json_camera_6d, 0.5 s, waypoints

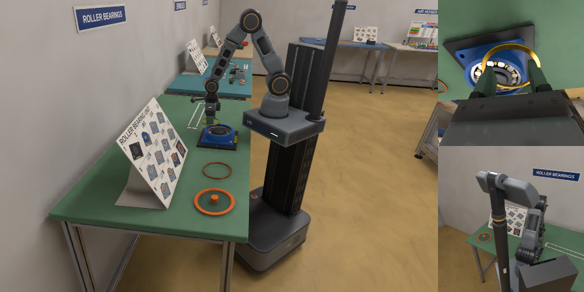R -43 -141 1458, -4 87 49, 11 -48 87, 59. Base. Camera 677, 5 -87 -49
{"arm": {"position": [-0.043, -0.141, 1.458], "rotation": [-0.993, -0.090, 0.074, 0.108, -0.481, 0.870], "gripper": 0.059}, "base": [0.000, 0.000, 0.000]}

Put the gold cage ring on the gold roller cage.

{"arm": {"position": [-0.001, -0.105, 1.418], "rotation": [-0.993, -0.086, 0.075, 0.107, -0.477, 0.872], "gripper": 0.062}, "base": [0.000, 0.000, 0.000]}
